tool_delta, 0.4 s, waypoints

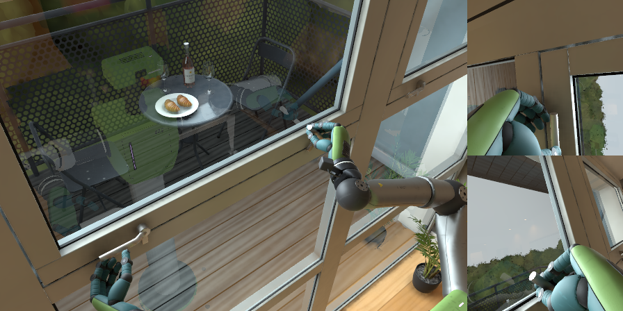R 202 646 840, -56 29 77, 53 -59 61, 0, tips 15 42 123, 21 51 126, 4 49 124, -13 58 122, -28 58 109. L -234 701 484, -1 -18 98, 83 -55 -9, 35, tips 16 -20 124, 21 -72 125, 4 -68 125, -12 -68 122, -28 -72 109. Camera 2180, 0 66 75, 100 0 0

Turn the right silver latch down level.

R498471503492495467501t504520491i498486494m500496498r501495498l502498500 L492517443506485522497t499496500i500501500m500498501r500498500l500499500
